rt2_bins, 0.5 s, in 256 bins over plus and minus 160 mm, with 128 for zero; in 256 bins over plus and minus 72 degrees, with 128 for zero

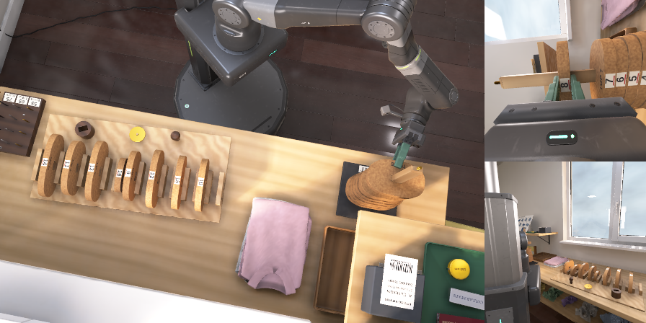R 701 71 264, 45 -89 0, 0 0 -100, 20. Base. Camera 623 -439 1478, -16 14 -98, 62 78 1

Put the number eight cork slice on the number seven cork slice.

0 128 128 100 128 128 128 174 128 128 128
